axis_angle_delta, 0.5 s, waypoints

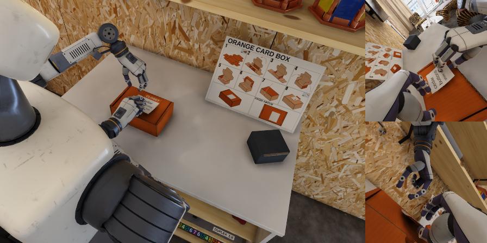R 479 109 109, 80 -15 -59, 60 8 79, 20, tips 15 29 124, 23 65 125, 6 64 125, -10 40 66, -21 39 59. L 551 184 131, 0 -2 -100, -12 99 -2, 35, tips 15 -22 124, 24 -71 125, 6 -72 125, -10 -40 66, -22 -39 60. Base. Camera -32 -313 823, 58 27 -77, 50 -86 8

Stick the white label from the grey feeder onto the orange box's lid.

right position: 0.0 0.0 0.0; gripper: 2.0; thumb: 0.0 0.0 0.1; index: 0.0 0.0 0.0; middle: 0.0 0.0 0.0; ring: 0.0 0.0 0.0; little: 0.1 0.0 0.0
left position: 1.3 -6.4 -1.8; rotation: 1.00 -0.05 -0.03 1.7; gripper: 3.5; thumb: 0.0 0.0 0.0; index: 0.0 0.0 0.0; middle: 0.0 0.0 0.0; ring: 0.0 0.0 -0.1; little: 0.0 0.0 0.0
